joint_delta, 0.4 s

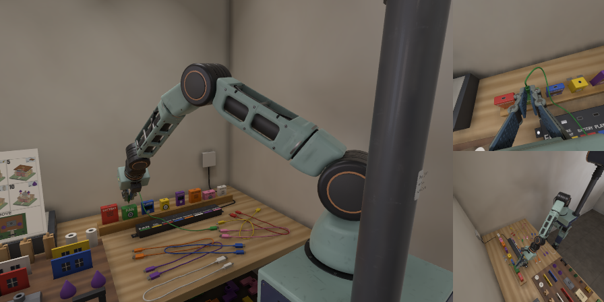R joints -24 55 -6 77 -65 15 86, 787 193 132, 71 -5 -71, -7 -100 0, 10. Torso joints 434. Camera -192 448 518, 78 -58 -22, -59 -80 0

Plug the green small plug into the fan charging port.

R486518476497492483525490
